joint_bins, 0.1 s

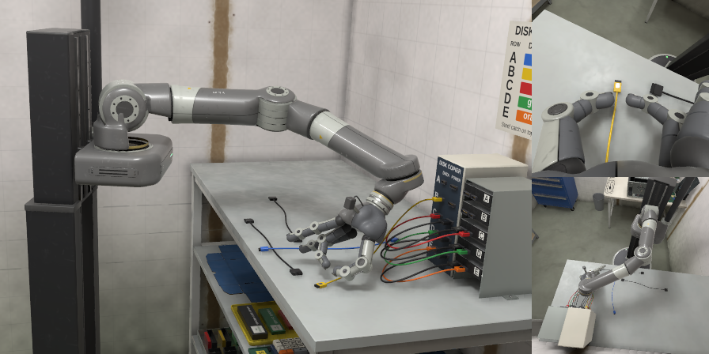R joints -15 88 -72 62 6 106 157, 580 -273 34, -57 -34 -75, -61 78 12, 17, tips 0 -22 158, 30 124 157, 0 19 160, -30 125 157. Torso joints 773. Base. Camera 432 -1663 613, 0 97 -26, 100 2 5

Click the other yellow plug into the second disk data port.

129 129 129 129 130 127 129 29 128 128 128 128 128 128 128 128 128 128 128 128 128 128 128 128
